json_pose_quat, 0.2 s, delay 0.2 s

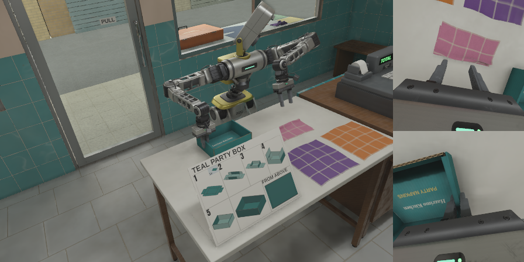R 372 -497 888, 0 0 -100, 1 -100 0, 9. L 428 0 982, 31 1 -95, 1 -100 0, 52. Base. Camera 1422 -1055 1732, -76 37 -54, 50 86 -10
{"right": {"position": [0.372, -0.497, 0.888], "rotation": [0.000, -1.000, -0.006, 0.001], "gripper": 0.009}, "left": {"position": [0.428, 0.000, 0.982], "rotation": [0.003, -0.988, -0.004, -0.157], "gripper": 0.052}, "base": [0.000, 0.000, 0.000]}

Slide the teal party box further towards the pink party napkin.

{"right": {"position": [0.336, -0.437, 0.888], "rotation": [0.001, -1.000, -0.006, 0.002], "gripper": 0.007}}
